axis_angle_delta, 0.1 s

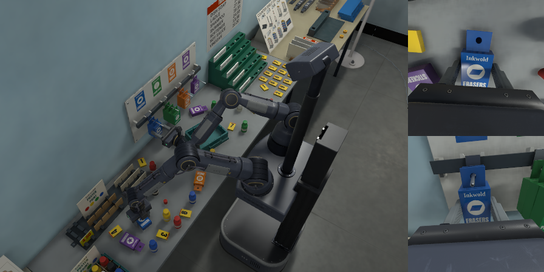R 640 195 185, 100 0 0, 0 -100 1, 53. L 444 583 14, 0 0 -100, -22 -98 0, 64. Base. Camera -203 1014 1533, 35 -53 -77, -83 -56 0

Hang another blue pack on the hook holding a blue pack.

right position: 0.0 0.0 0.0; rotation: -0.27 -0.96 -0.04 0.4; gripper: 6.4
left position: 0.0 0.0 0.1; gripper: 5.0
base: 0.0 0.0 0.0
